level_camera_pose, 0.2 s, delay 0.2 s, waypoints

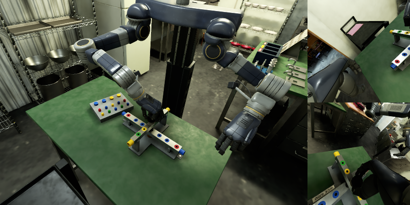R 25 542 540, 0 100 1, 99 0 -14, 32, tips 15 22 124, 24 68 125, 7 69 125, -10 42 56, -22 41 51. L 277 469 349, -1 100 0, 75 1 66, 37, tips 15 -21 125, 23 -72 125, 6 -73 125, -10 -40 66, -21 -39 59. Base. Camera 1527, 4 64 77, 100 -6 0
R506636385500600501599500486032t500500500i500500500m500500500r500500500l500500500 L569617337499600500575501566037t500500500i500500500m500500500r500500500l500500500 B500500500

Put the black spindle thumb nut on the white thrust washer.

R506636385500600501599500486017t501514497i499492498m499494498r501500500 L569617337500600499576501565037t500501500m500500501
